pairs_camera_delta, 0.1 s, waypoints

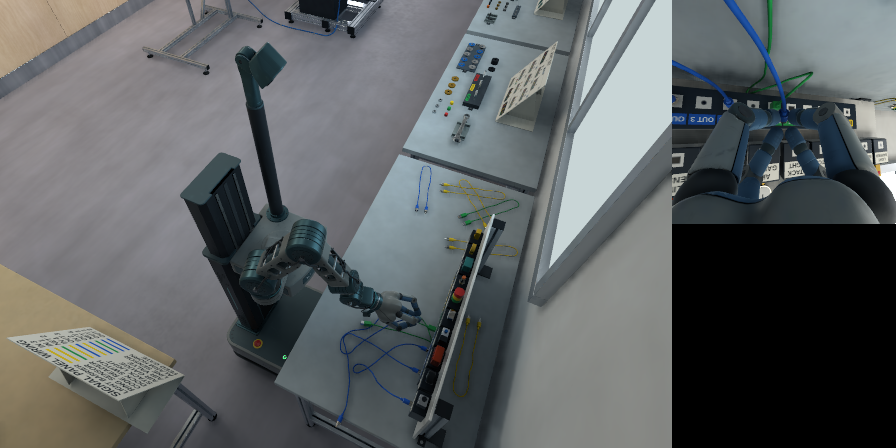R 268 316 1358, 84 39 38, 45 -89 -8, 15, tips 0 -19 157, 19 0 157, 0 15 155, -14 0 155. Base. Camera 1385, -1 -59 -81

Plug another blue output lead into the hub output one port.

position x=+22 y=+2 z=-8 rotation rx=-1.4 ry=+11.0 rz=+7.6 grip=-14 thumb thumb_x=+0 thumb_y=+4 thumb_z=-2 index index_x=-8 index_y=+0 index_z=-4 middle middle_x=+0 middle_y=-1 middle_z=+0 ring ring_x=+1 ring_y=+0 ring_z=+0 | base forward=+0 left=+0 turn_left=+0.1
